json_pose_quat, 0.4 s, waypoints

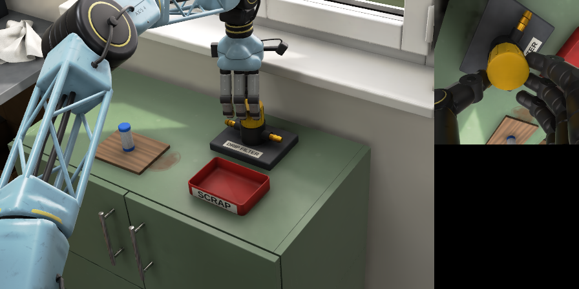R 912 267 920, -6 -3 -100, -89 -45 7, 41, tips 0 -32 177, 30 32 179, 0 32 179, -30 26 178. Camera -159 -536 1815, 61 51 -60, 58 -81 -9
{"arm": {"position": [0.912, 0.267, 0.920], "rotation": [0.030, 0.852, -0.523, -0.018], "gripper": 0.041, "thumb": [0.000, -0.032, 0.177], "index": [0.030, 0.032, 0.179], "middle": [0.000, 0.032, 0.179], "ring": [-0.030, 0.026, 0.178]}}

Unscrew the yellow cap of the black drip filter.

{"arm": {"position": [0.913, 0.268, 0.910], "rotation": [0.028, 0.852, -0.523, -0.018], "gripper": 0.025, "thumb": [0.000, -0.024, 0.173], "index": [0.030, 0.025, 0.177], "middle": [0.000, 0.025, 0.177], "ring": [-0.030, 0.026, 0.177]}}
